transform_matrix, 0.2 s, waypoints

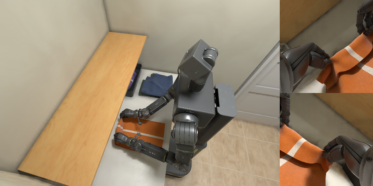R 495 6 71, 68 16 -71, 72 5 70, 0, tips 15 36 102, 19 50 106, 6 48 106, -11 41 103, -23 42 92. L 485 161 71, 68 -18 -72, -72 6 -69, 0, tips 16 -36 103, 18 -50 107, 2 -45 106, -10 -39 102, -23 -40 91. Base. Camera 197 485 1134, 16 -57 -81, -97 -24 -3
right matrix: -0.148 0.716 0.682 0.495 0.986 0.049 0.162 0.006 0.083 0.696 -0.713 0.071; gripper: 0.000; thumb: 0.015 0.036 0.102; index: 0.019 0.050 0.106; middle: 0.006 0.048 0.106; ring: -0.011 0.041 0.103; little: -0.023 0.042 0.092
left matrix: -0.168 -0.718 0.675 0.485 -0.982 0.060 -0.180 0.161 0.089 -0.693 -0.715 0.071; gripper: 0.000; thumb: 0.016 -0.036 0.103; index: 0.018 -0.050 0.107; middle: 0.002 -0.045 0.106; ring: -0.010 -0.039 0.102; little: -0.023 -0.040 0.091
base: 0.000 0.000 0.000

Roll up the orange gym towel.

right matrix: -0.153 0.669 0.727 0.474 0.984 0.040 0.171 0.007 0.085 0.742 -0.665 0.069; thumb: 0.019 0.070 0.079; index: 0.016 0.023 0.093; middle: 0.004 0.034 0.099; ring: -0.011 0.040 0.103
left matrix: -0.165 -0.672 0.722 0.465 -0.983 0.049 -0.179 0.161 0.085 -0.739 -0.668 0.068; thumb: 0.019 -0.072 0.078; index: 0.015 -0.018 0.091; middle: 0.005 -0.031 0.099
